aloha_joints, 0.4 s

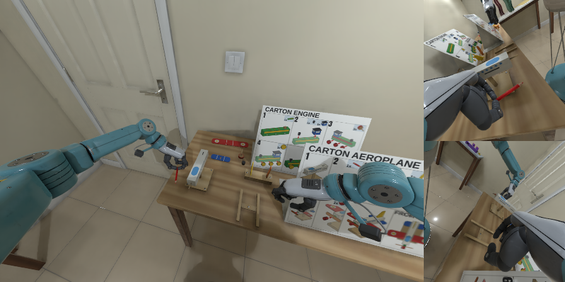R joints 44 76 -50 133 81 -48 -13, 373 -217 133, 3 5 -100, 47 88 5, 5, tips 18 32 106, 18 62 108, 7 44 74. L joints 77 33 -81 60 114 -69 -65, 540 172 62, -17 -2 -98, -10 100 0, 0, tips 18 -37 106, 19 -54 108, 7 -44 67. Torso joints 287. Base. Head 3 41. Camera 160 4 570, 75 4 -66, 5 -100 0
[1.341, 0.574, -1.411, 1.048, 1.995, -1.205, -1.133, 0.00, 0.018, -0.037, 0.106, 0.019, -0.054, 0.108, 0.007, -0.044, 0.067, 0.774, 1.331, -0.880, 2.314, 1.412, -0.845, -0.224, 0.06, 0.018, 0.032, 0.106, 0.018, 0.062, 0.108, 0.007, 0.044, 0.074, 0.287, 0.000, 0.000, 0.000, 0.050, 0.720]

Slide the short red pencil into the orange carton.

[1.401, 0.848, -1.405, 1.478, 1.946, -1.125, -0.852, 0.00, 0.018, -0.039, 0.105, 0.019, -0.052, 0.107, 0.007, -0.044, 0.067, 0.774, 1.331, -0.879, 2.316, 1.410, -0.845, -0.221, 0.06, 0.018, 0.032, 0.106, 0.018, 0.062, 0.108, 0.006, 0.044, 0.074, 0.287, 0.000, 0.000, 0.000, 0.050, 0.719]
